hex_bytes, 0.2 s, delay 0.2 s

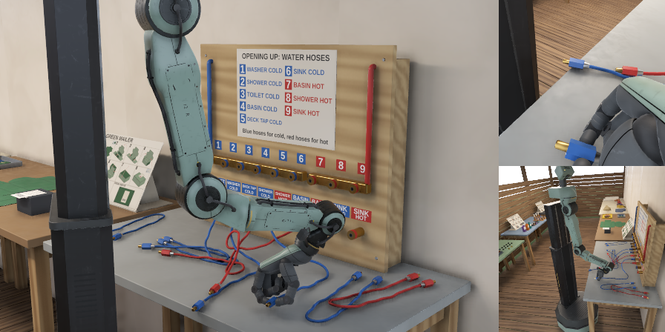R 54 659 1467, -11 91 -41, -83 14 54, 4, tips 21 39 128, 24 69 131, 8 54 76, -14 51 67. Base. Camera 683, 0 20 98, 100 1 0

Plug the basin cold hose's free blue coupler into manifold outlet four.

7879C863564790BA81FFF80B8417D880E7CC7CC800800800800800800800800800
